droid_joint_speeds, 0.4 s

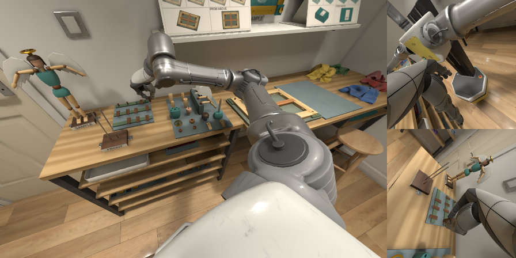R joints 58 63 -40 128 59 -80 18, 628 -217 189, 27 -26 -93, 69 72 0, 0, tips 17 39 134, 17 61 135, 7 48 68, -11 46 61. L joints 15 92 19 131 153 -105 -72, 306 362 218, 0 0 -100, 71 71 0, 104, tips 9 10 133, 25 -112 135, 6 -113 135, -11 -113 131. Torso joints 582. Base. Head -40 46. Camera 116 -51 502, 53 -44 -72, -64 -77 0

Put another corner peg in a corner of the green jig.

[0.00, 0.06, 0.05, 0.13, 0.05, -0.05, 0.06, 1.00, 0.000, 0.000, 0.000, 0.000, 0.000, 0.000, 0.000, 0.000, 0.000, 0.000, 0.000, 0.000, 0.00, 0.00, 0.00, 0.00, 0.00, 0.00, 0.00, 0.00, 0.000, 0.000, 0.000, 0.000, 0.000, 0.000, 0.000, 0.000, 0.000, 0.000, 0.000, 0.000, 0.000, 0.000, 0.000, 0.000, 0.00, 0.00]
